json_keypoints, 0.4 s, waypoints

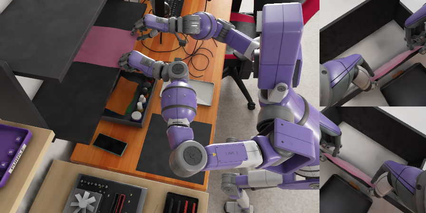R 663 -157 364, 73 12 -67, 66 10 74, 6, tips 16 34 124, 15 65 126, 6 44 74, -10 40 67. L 662 14 364, 74 -9 -67, -66 8 -74, 6, tips 15 -34 124, 15 -66 125, 7 -44 74, -10 -40 66. Base. Camera 363 683 1128, 14 -56 -82, -97 -23 -1
{"right": {"points": [574.5, -171.5, 444.6, 654.2, -158.4, 354.9, 671.1, -155.9, 374.0], "thumb": [15.5, 33.6, 124.3], "index": [15.2, 64.6, 126.2], "middle": [6.2, 44.0, 74.0], "ring": [-10.0, 40.1, 66.5]}, "left": {"points": [572.9, 25.6, 444.0, 652.8, 15.4, 354.0, 670.3, 13.3, 373.7], "thumb": [15.1, -33.6, 124.4], "index": [15.1, -66.3, 125.4], "middle": [6.5, -43.6, 74.2], "ring": [-10.1, -40.3, 66.3]}, "base": [0.0, 0.0, 0.000]}

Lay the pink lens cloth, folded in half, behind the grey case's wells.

{"right": {"points": [572.7, -171.6, 447.2, 654.2, -158.2, 359.5, 667.4, -156.2, 374.4], "thumb": [15.0, 39.7, 124.3], "index": [16.2, 54.5, 125.3], "middle": [6.1, 44.3, 74.1], "ring": [-10.0, 40.3, 66.9]}, "left": {"points": [571.7, 24.9, 447.1, 653.8, 14.5, 359.6, 667.0, 12.9, 374.5], "thumb": [15.2, -40.8, 124.5], "index": [14.8, -65.5, 125.6], "middle": [6.5, -43.7, 74.3], "ring": [-10.0, -40.4, 66.3]}, "base": [0.0, 0.1, 0.000]}
